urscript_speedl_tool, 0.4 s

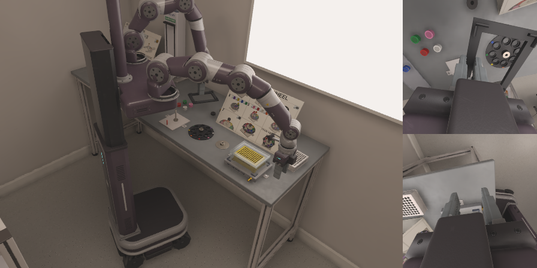R 373 894 955, 0 100 0, -70 0 -72, 42. L 33 836 1530, 0 100 0, 31 0 -95, 15. Base. Camera 1014, 3 59 80, 100 -4 0

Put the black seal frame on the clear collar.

speedl(in_tool([0.002, 0.000, 0.002, 0.00, 0.00, 0.00]), a=5) # right
rq_move(141) # right
speedl(in_tool([0.000, 0.001, 0.000, 0.00, 0.00, 0.00]), a=5) # left
rq_move(255) # left
set_base([0.081, -0.246, -0.004])
